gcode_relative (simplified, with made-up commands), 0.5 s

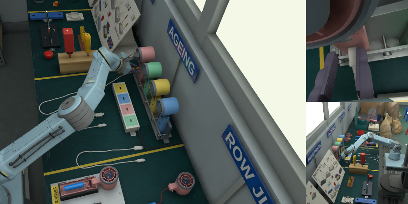R 730 402 79, 83 1 -56, 0 -100 -3, 26. Base. Camera 365 -483 1033, 31 56 -77, 94 -30 16

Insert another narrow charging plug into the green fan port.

G91 G1 X-51.0 Y-8.9 Z30.4 A-0.2 B0.1 C0.5 S26.3
